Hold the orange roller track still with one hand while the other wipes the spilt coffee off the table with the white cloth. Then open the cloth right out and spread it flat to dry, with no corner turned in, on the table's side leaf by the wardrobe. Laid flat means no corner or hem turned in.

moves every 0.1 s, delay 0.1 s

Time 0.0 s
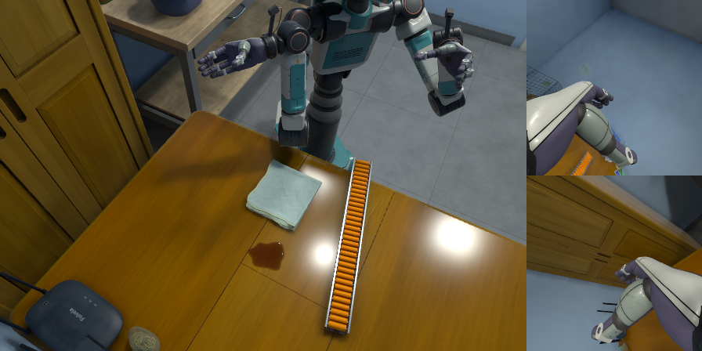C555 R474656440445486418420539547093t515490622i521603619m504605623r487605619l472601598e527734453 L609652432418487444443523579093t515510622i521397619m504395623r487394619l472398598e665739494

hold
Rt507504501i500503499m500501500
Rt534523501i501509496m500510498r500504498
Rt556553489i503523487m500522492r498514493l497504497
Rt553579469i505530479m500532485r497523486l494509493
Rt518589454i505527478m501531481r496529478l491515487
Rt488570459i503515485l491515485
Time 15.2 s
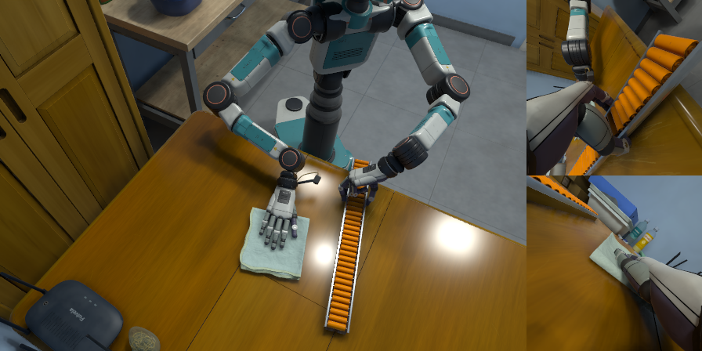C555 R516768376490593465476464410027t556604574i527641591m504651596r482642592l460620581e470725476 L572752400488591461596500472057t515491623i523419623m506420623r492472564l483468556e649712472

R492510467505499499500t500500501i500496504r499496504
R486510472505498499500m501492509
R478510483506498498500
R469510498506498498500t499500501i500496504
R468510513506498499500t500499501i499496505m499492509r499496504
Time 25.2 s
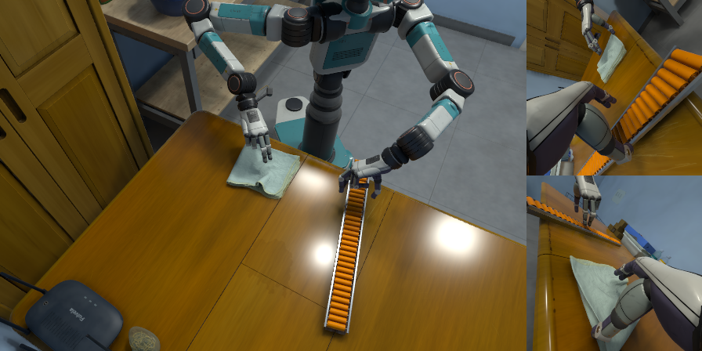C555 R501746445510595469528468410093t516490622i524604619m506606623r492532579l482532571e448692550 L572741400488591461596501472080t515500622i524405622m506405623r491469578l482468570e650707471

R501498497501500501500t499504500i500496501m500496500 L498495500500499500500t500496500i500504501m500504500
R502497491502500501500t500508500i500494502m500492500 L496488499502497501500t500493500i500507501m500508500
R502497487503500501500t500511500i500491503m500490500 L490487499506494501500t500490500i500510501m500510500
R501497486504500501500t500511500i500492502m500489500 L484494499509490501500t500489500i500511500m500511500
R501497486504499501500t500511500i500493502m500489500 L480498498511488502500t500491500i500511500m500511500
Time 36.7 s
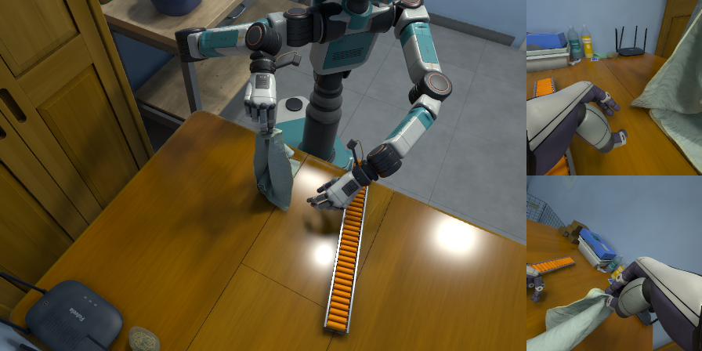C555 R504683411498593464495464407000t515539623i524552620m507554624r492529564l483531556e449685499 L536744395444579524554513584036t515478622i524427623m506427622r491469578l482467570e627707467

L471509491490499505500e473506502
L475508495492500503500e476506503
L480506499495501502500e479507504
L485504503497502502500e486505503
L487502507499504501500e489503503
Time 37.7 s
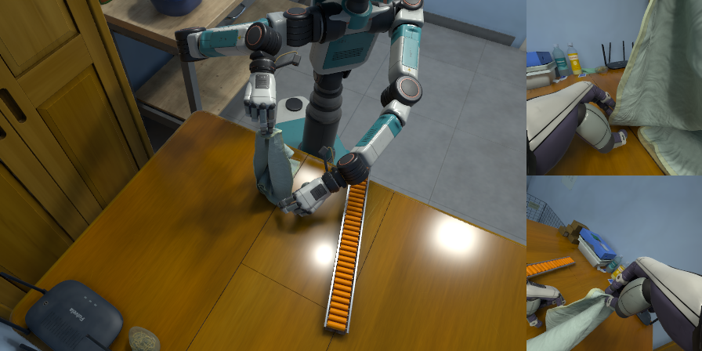C555 R504683411498593464495464407000t515539623i524552620m507554624r492529564l483531556e449685499 L519749396440578518558526577036t515478622i524427623m506427622r491469578l482467570e611711469

hold
hold
hold
hold
Lt500497500i500504500m500502500
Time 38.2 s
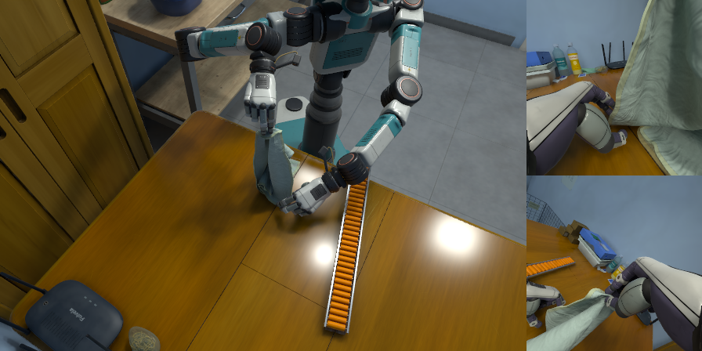C555 R504683411498593464495464407000t515539623i524552620m507554624r492529564l483531556e449684499 L519749396440578519558526577036t515478622i524427623m506427622r491469578l482467570e611711470

Lt500495500i500506500m500504500
hold
Lt500496500i500506500m500504500
Lt500496500i500506500m500504500
Li500506499m500504500
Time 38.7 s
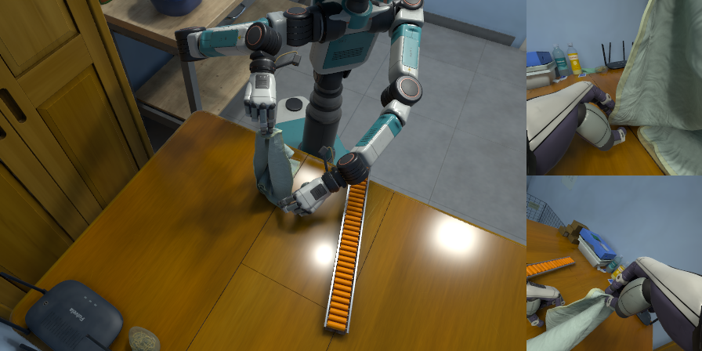C555 R504683411498593464495464407000t515539623i524552620m507554624r492529564l483531556e449684499 L519749396440578519558526577023t515472622i524435623m506432622r491469578l482467570e611711470

Lt500496500i500506499m500504500
Lt500496500m500504500
Lt500496500m500504500
Lt500496500m500504500
Lt500496500m500504500
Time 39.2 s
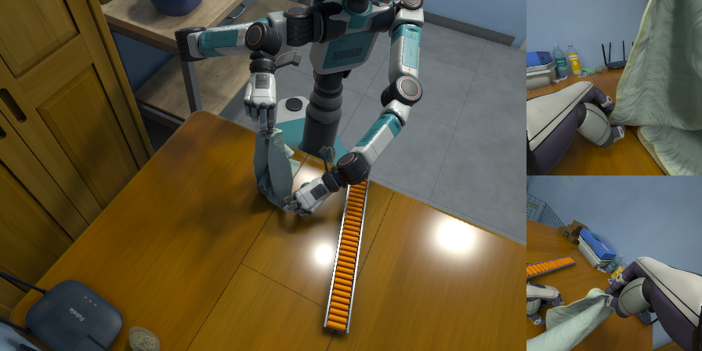C555 R504683411498593464495464407000t515539623i524552620m507554624r492529564l483531556e449684499 L519749396440578519558526577012t515467622i524441622m506439622r491469578l482467570e611711470

Lt500496500m500504500
Lt500496500m500504500
Lt500496500m500504500
Lt500496500m500504500
Lt500496500i500496501m500504500
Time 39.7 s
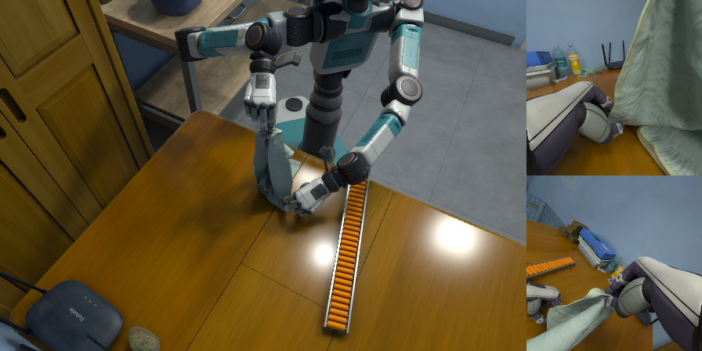C555 R504683411498593464495464407000t515539623i524552620m507554624r492529564l483531556e449684499 L519749396440578519558526577004t515462622i524441622m506444623r491469578l482467570e611711470

Lt500496500m500504500
Lt500496500m500505500
Lt500495500m500505500
Lt500494499m500506499
Lt500493499m500506499
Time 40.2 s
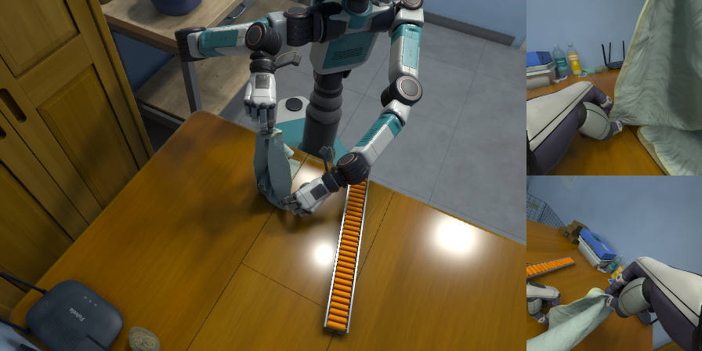C555 R504683411498593464495464407000t515539623i524552620m507554624r492529564l483531556e449684499 L519749396440578519558526577003t515460623i524437623m507447624r491469578l482467570e611711470

Lt500491496i499505499m499507497
Lt502477489i498512497m498514493r500501496l501501498
Lt505464479i497519494m496520488l502501496
Lt505463476i497517494m498522486r500501496
Lr500501496l502500496
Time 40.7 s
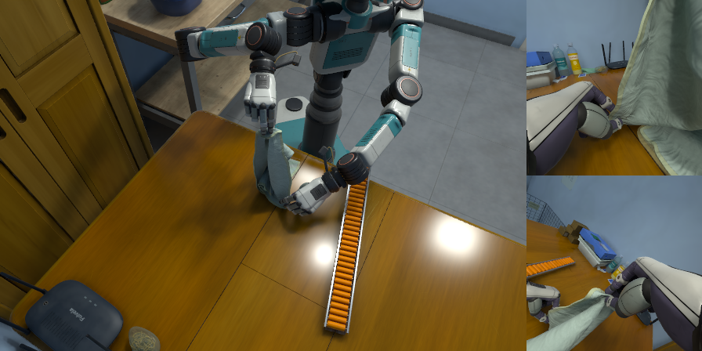C555 R504683411498593464495464407000t515539623i524552620m507554624r492529564l483531556e449684499 L519749396440578519558526577000t517455622i524442622m506449624r492470575l483468567e611711470

Lt504466478r500501496l501501496
Lr500501496
Lr500501496l501501496
Lr500501496l501500496
R499497500499500500500 L502494500499500500500r500501496
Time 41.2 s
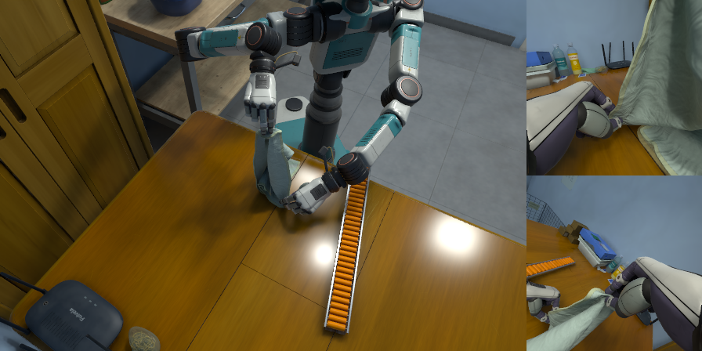C555 R504683411498593464495464407000t515539623i524552620m507554624r492529564l483531556e449684499 L519749396440578519558526577000t517454622i523442622m506449624r492471570l483470561e611711470

R496493499497500500500 L506486498497499500500r500501496l500500497
R494489497496501500500 L510476497494497500500r500500496
R492485496495501501500 L513468497493496500500r500500496l500500498
R490482496494501501500 L516463496492496500500
R488480495493501501500 L518458496491496500500r500500497e532468495
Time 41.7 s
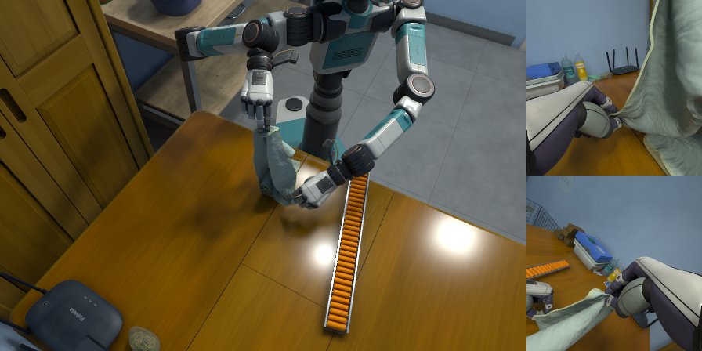C555 R501678409497590458494457410000t515539623i524552620m507554624r492529564l483531556e448684501 L524737394440579508554533577000t517455622i523442622m506449624r492472566l483469557e624703467

R488480495493501501500 L519455496490496500500
R488480495493502501500 L519455495490496500500r500499498
R487479494492502500500 L518456495490495499500
R487479494492501500500 L518455495490495499500e519465503
R486480494492501501500 L517454495489495500500e517468505
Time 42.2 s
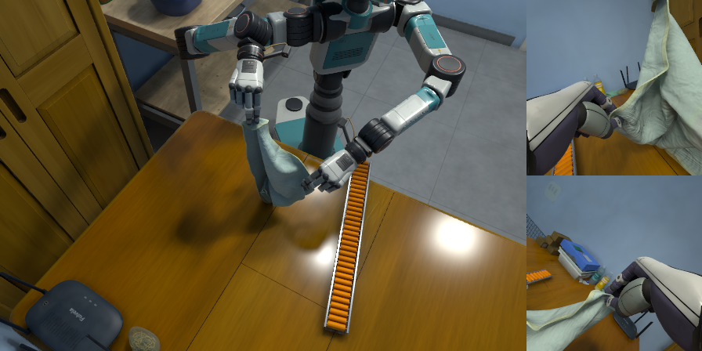C555 R494667405495584446492445417000t515539623i524552620m507554624r492529564l483531556e448684502 L534713390441579487548548574000t517455622i523442622m506449624r492471564l483469556e638683466

R485481493492502501500 L516455494489495500500
R481483491491502501500m497478487 L511454493488495500500
R476487489490502501500 L504454492487494500500
R471493485490502501500e496506509 L495455489487493500500
R465499482490502501500e497509511 L485458487486493500500e479500496
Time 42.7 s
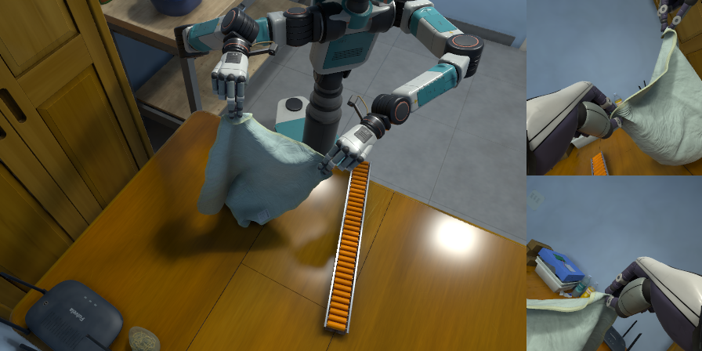C555 R482658399491574433491432427000t515539623i524552620m507554624r492529564l483531556e447686505 L540687385443574463540564566000t517455622i523442622m506450623r492471564l483469556e641673468

R461503480489502501500 L477462485485493499500e470504495
R460506480489502501500 L473465486485492499500e464502496
R463509480490502501500 L474471487486493500500e462497497
R468508483491502501500 L476474488487494500500e466496501
R475505487493501501500 L481480491490495500500e470496501
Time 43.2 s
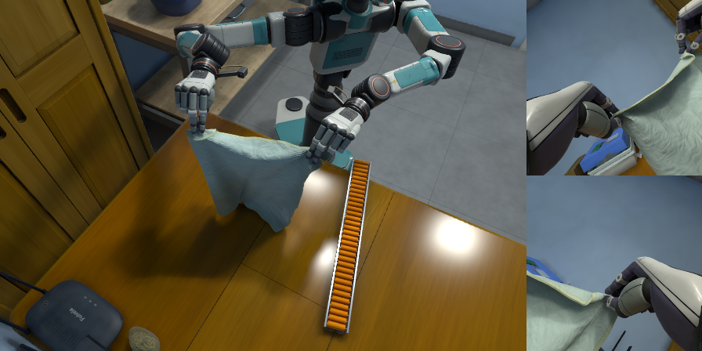C555 R460661387486558420491419442000t515539623i524552620m507554624r492529564l483531556e446689510 L526666376451560437533580550000t517455622i523442622m506450623r492471564l483469556e622671467

R481503491495501501500 L486484494493497500500e478499502
R489501495497501500500 L492489497495498500500e484500500
R496500498
L500499500
hold
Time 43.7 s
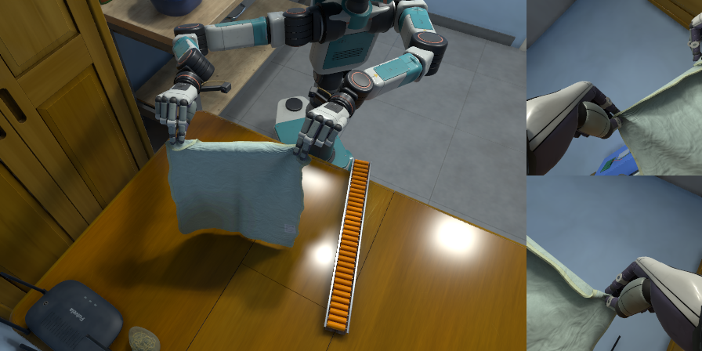C555 R454662384486554417490416446000t515539623i524552620m507554624r492529564l483531556e446689510 L522662374453555431531584545000t517455622i523442622m506450623r492471564l483469556e615671468

hold
hold
hold
hold
hold
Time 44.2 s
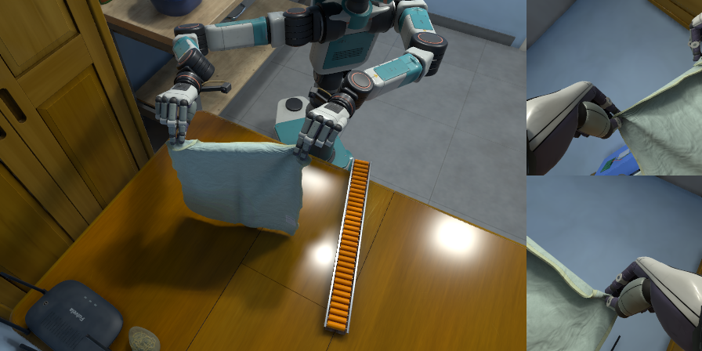C555 R454662384486554417490416446000t515539623i524552620m507554624r492529564l483531556e446689510 L522662374453555431531584545000t517455622i523442622m506450623r492471564l483469556e615671468

hold
hold
hold
hold
hold
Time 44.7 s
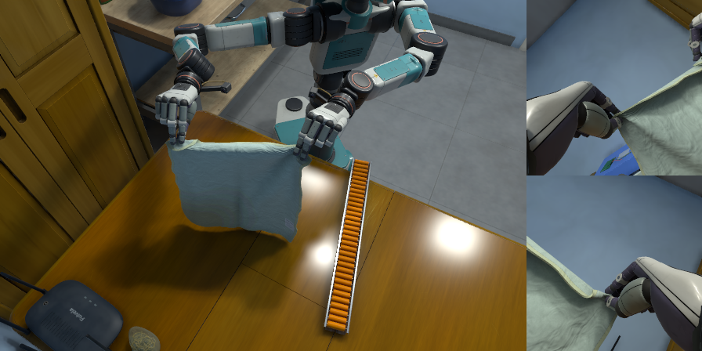C555 R454662384486554417490416446000t515539623i524552620m507554624r492529564l483531556e446689510 L522662374453555431531584545000t517455622i523442622m506450623r492471564l483469556e615671468

hold
hold
hold
hold
hold
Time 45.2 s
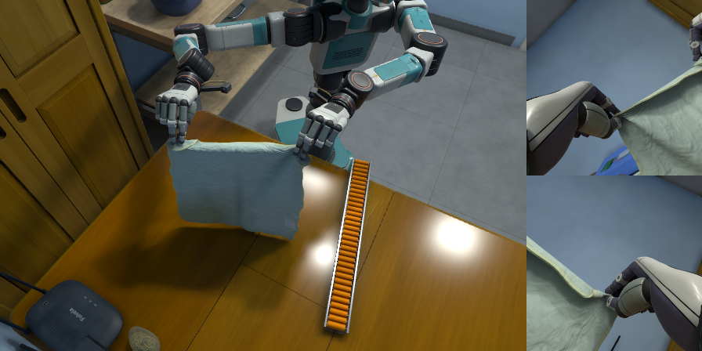C555 R454662384486554417490416446000t515539623i524552620m507554624r492529564l483531556e446689510 L522662374453555431531584545000t517455622i523442622m506450623r492471564l483469556e615671468

hold
hold
hold
hold
hold
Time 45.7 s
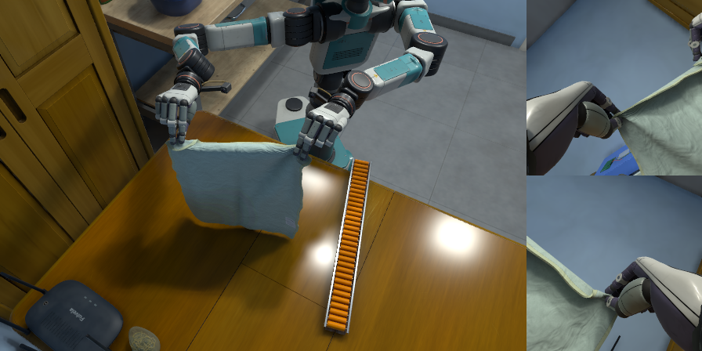C555 R454662384486555417490416446000t515539623i524552620m507554624r492529564l483531556e446689510 L522662374453555431531584545000t517455622i523442622m506450623r492471564l483469556e615671468

hold
hold
hold
hold
hold
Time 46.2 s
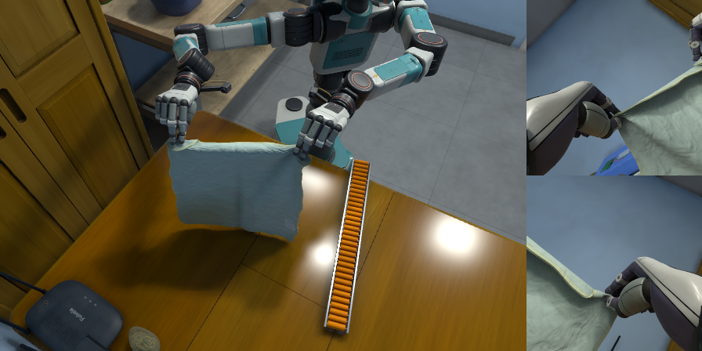C555 R454662384486555417490416446000t515539623i524552620m507554624r492529564l483531556e446689510 L522662374453555431531584545000t517455622i523442622m506450623r492471564l483469556e615671468

hold
hold
hold
hold
hold
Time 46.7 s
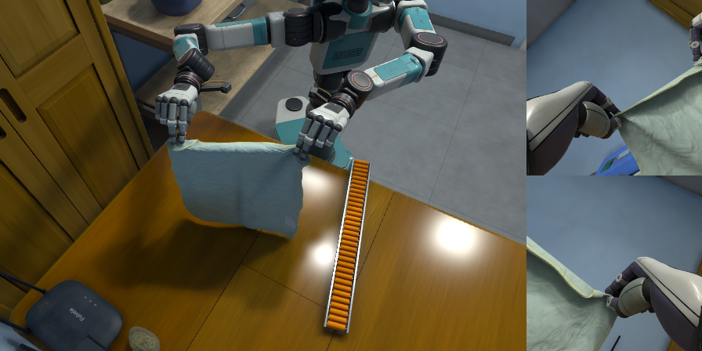C555 R454662384486555417490416446000t515539623i524552620m507554624r492529564l483531556e446689510 L522662374453555431531584545000t517455622i523442622m506450623r492471564l483469556e615671468

hold
hold
hold
hold
hold
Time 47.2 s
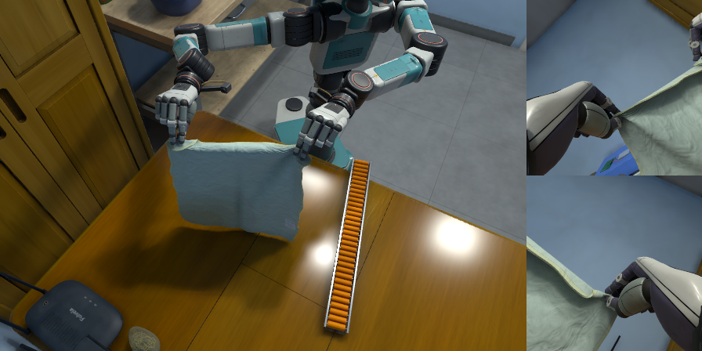C555 R454662384486555417490416446000t515539623i524552620m507554624r492529564l483531556e446689510 L522662374453555431531584545000t517455622i523442622m506450623r492471564l483469556e615671468

hold
hold
hold
hold
hold
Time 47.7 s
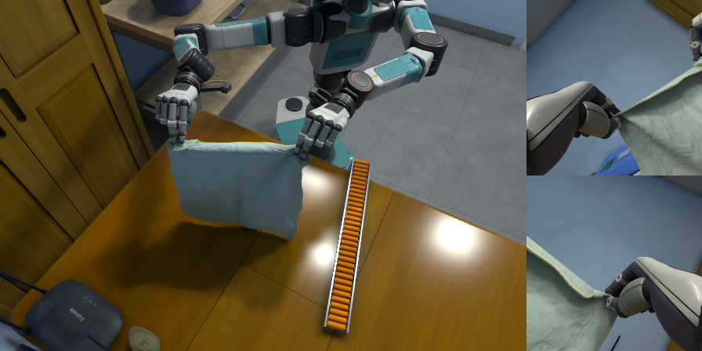C555 R454662384486555417490416446000t515539623i524552620m507554624r492529564l483531556e446689510 L522662374453555431531584545000t517455622i523442622m506450623r492471564l483469556e615671468

hold
hold
hold
hold
hold
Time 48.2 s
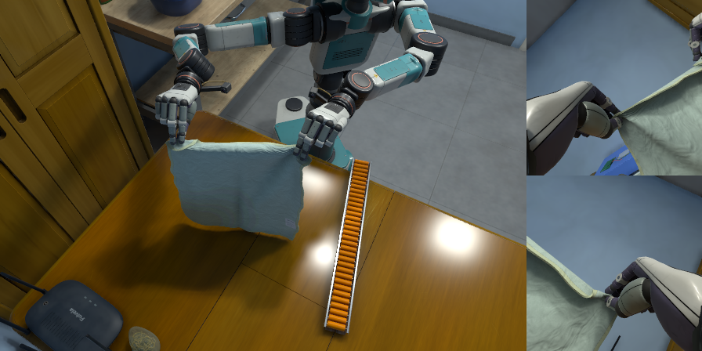C555 R454662384486555417490416446000t515539623i524552620m507554624r492529564l483531556e446689510 L522662374453555431531584545000t517455622i523442622m506450623r492471564l483469556e615671468

hold
hold
hold
hold
hold
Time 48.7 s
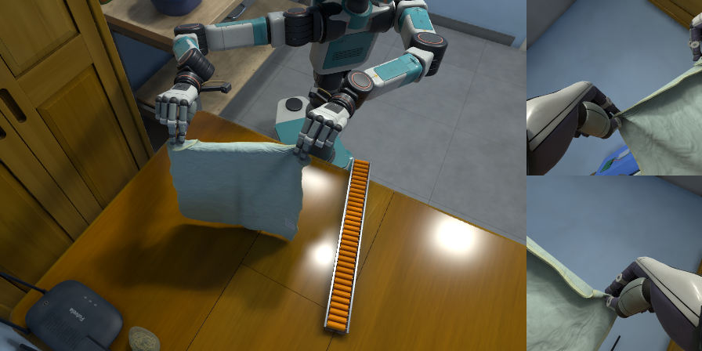C555 R454662384486555417490416446000t515539623i524552620m507554624r492529564l483531556e446689510 L522662374453555431531584545000t517455622i523442622m506450623r492471564l483469556e615671468

hold
hold
hold
hold
hold
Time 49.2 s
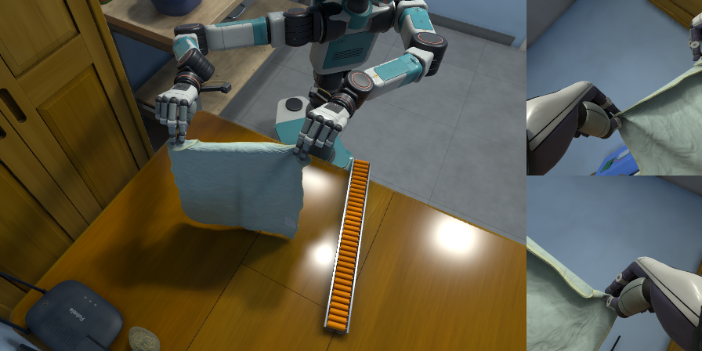C555 R454662384486555417490416446000t515539623i524552620m507554624r492529564l483531556e446689510 L522662374453555431531584545000t517455622i523442622m506450623r492471564l483469556e615671468

hold
hold
hold
hold
R499508502501500500500 L501508502501500499500
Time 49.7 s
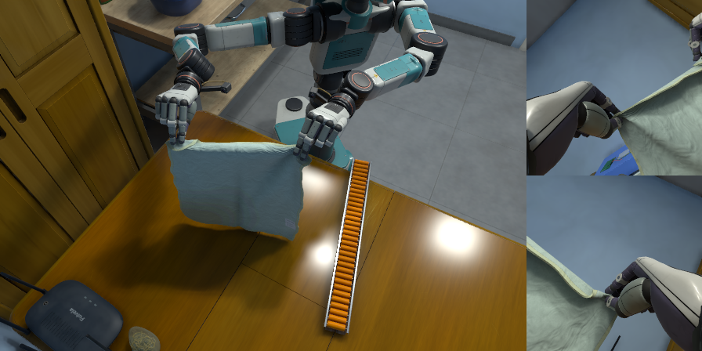C555 R454662384486555417490416446000t515539623i524552620m507554624r492529564l483531556e446689510 L522662374453555431531584545000t517455622i523442622m506450623r492471564l483469556e615671468

R499518505504501500500 L502518504503500498500
R500525512506500500500 L502525510504501497500
R502527519507498499500 L503527518505501496500
R502528527508497499500 L505529526505502496500
R503530531509496499500 L505531532506503496500e526502499
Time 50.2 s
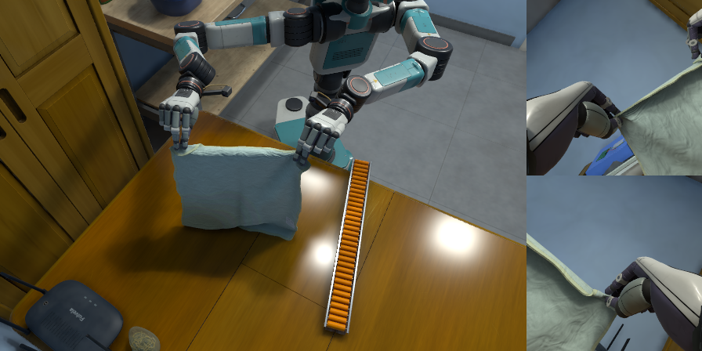C555 R455676393488564424491423437000t515539623i524552620m507554624r492529564l483531556e445691520 L523676381455562436536578551000t517455622i523442622m506450623r492471564l483469556e624675466

R504531532509495499500 L505531533506503495500
R505530533509495499500 L505530533506504495500
R505530533510495500500 L505532533506504495500
R505531533510495500500e503496533 L505532532506503495500
R504531533509496499500e505496531 L504531532507503495500
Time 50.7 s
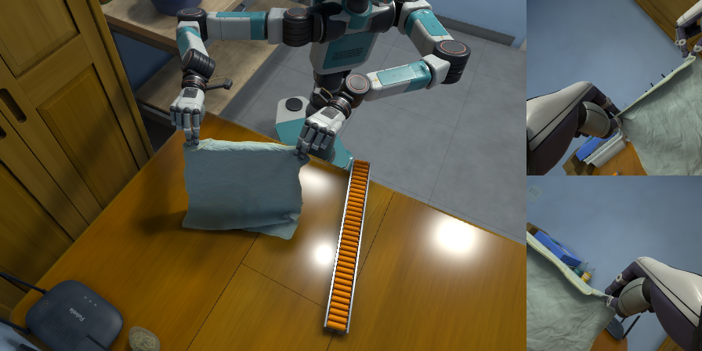C555 R458694411494576435496435424000t515539623i524552620m507554624r492529564l483531556e446691539 L526694400458573446546569556000t517455622i523442622m506450623r492471564l483469556e636678467

R504531533509496499500e506494532 L504531533507504495500
R505531532510495499500e507490529 L505532533506504496500
R505530532510495499500 L505529533506503496500
R504529531510494500500 L504529532506503495500e507503501
R504527530510493501500 L504527530506502495500e505500501
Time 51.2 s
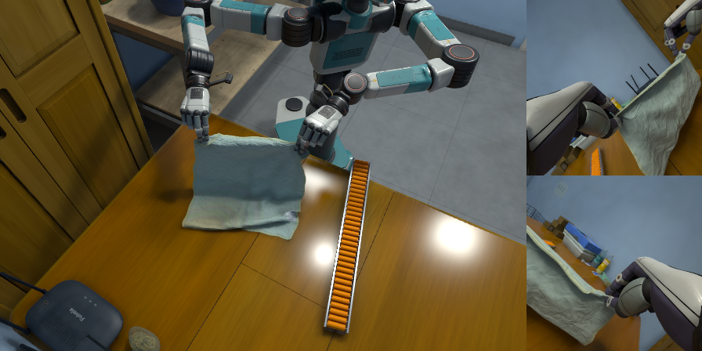C555 R460711429501587450503450414000t515539623i524552620m507554624r492529564l483531556e450685556 L529711419461582457555558560000t517454622i523442622m506450623r492471564l483469556e643681467

R504525529510492502500 L504525530506502495500e504500501
R504525529510491503500 L504524530506502494500i498517494
R505525529510490503500 L504525530506501494500
R505525530510490503500 L504525530506501495500
R504524530509491503500 L504525530505502495500t503466478m497521488e499503500
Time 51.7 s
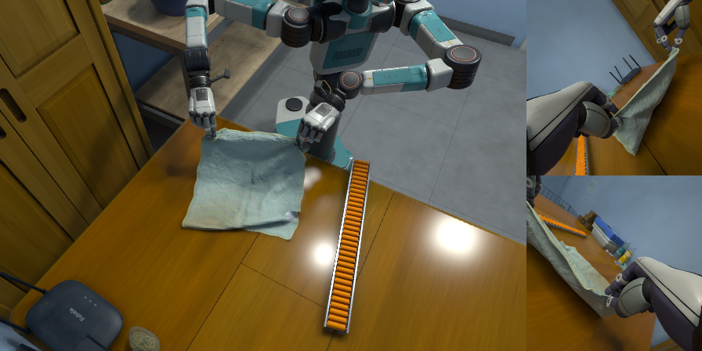C555 R463726446503594467520467408000t515538623i524552620m507553624r492529564l483531556e454683565 L532726436469589468562545564000t519454622i525443622m506450623r492471564l483469556e644684467

R504524529510491502500 L504524530505502494500
R504525529510490502500 L503524530506502494500
R504525529510491503500 L503525530506502494500t502465477i495517493m497520487
R505524529510491503500 L504525530506501495500
R505524529510491503500e505501508 L504524530505501495500e494506498
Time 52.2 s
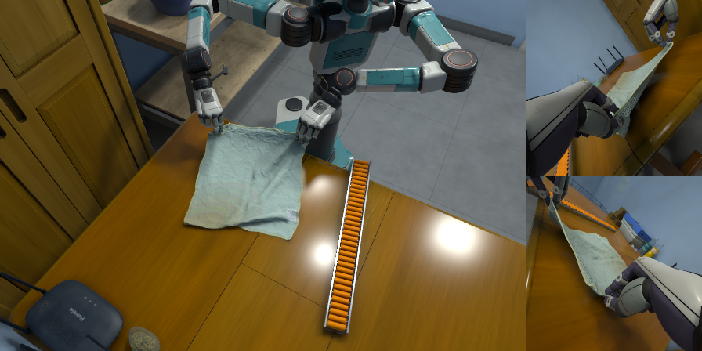C555 R465739462503599484535484408000t516538623i524552620m507553624r492529564l483531556e458685572 L534739451477595477568533566000t519454622i525442622m506451624r492471564l483469556e643687467

R504523526509492503500 L503522527505502495500i496518493e494503498
R503519523508493502500 L503519523505501495500
R503514518506494502500 L502514517504501497500
R502510512504496501500 L501510513502501498500
R501505506 L501505507
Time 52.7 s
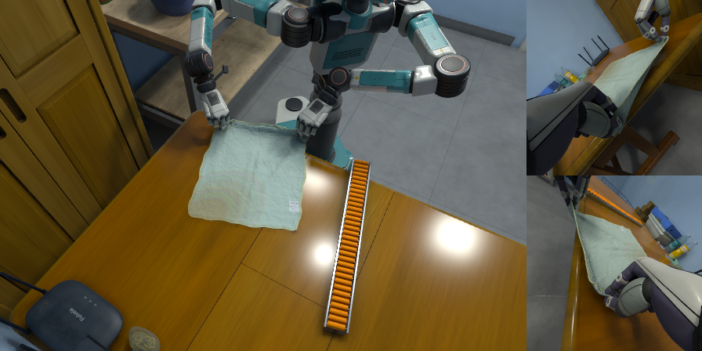C555 R468750474500600498548498412000t516538623i524552620m507553624r492529564l483531556e460685574 L536750464484598485571522567000t518454622i524442622m506451623r492471564l483469556e640690466

hold
R500499501501500500500
hold
hold
hold
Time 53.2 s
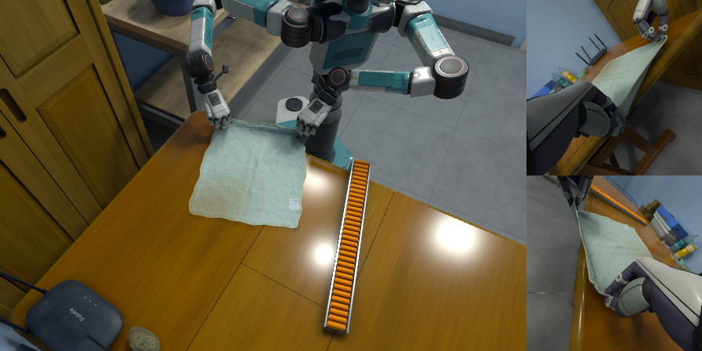C555 R468750476500600500549500413000t516538623i524552620m507553623r492529564l483531556e460684574 L536751465485598485572521566000t518454622i524442622m506451623r492471564l483469556e640691466

R500500500t501523488i498501500m499495496
Rt494485499i499505501m498507500
Rt491469501i498504501
Ri498501500m498507500
Rt495476500i498500500m499507500
